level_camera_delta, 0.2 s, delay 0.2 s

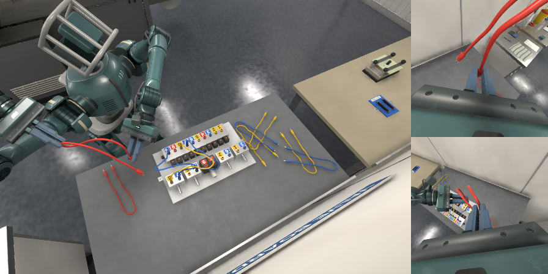R -386 501 269, 70 65 -28, -37 0 -93, 5. L -240 658 297, -31 55 -78, -93 0 37, 11. Base. Camera 1955, 1 87 50, 100 -1 0

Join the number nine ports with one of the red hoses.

R457525469501486500495 L512454508501492499489 B500500500
